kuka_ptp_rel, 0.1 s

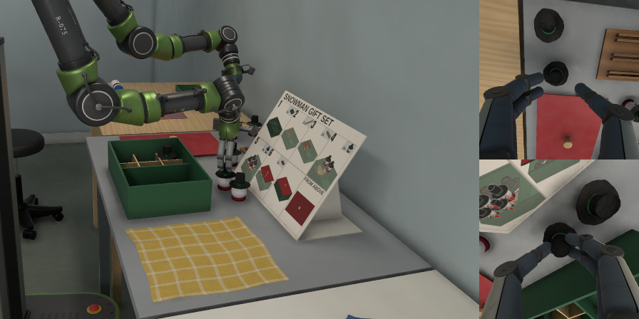R joints -19 13 83 33 -72 123, 547 -2 75, 0 0 -100, -31 -95 0, 19, tips 0 -18 145, 12 17 146, -12 19 146. L joints 28 31 65 41 -99 76, 632 426 132, 14 3 -99, 21 -98 0, 45, tips 0 32 146, 12 -30 147, -12 -30 147. Torso joints 697. Base. Camera 324 -1352 636, 18 91 -37, 98 -16 8

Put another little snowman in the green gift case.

R: PTP_REL {A1 -0.01, A2 0.00, A3 1.69, A4 -0.29, A5 -1.42, A6 0.96}
R: GRIP(4.1)
R: SET_index({index_x 0.0, index_y 1.1, index_z 0.3})
L: GRIP(44.7)
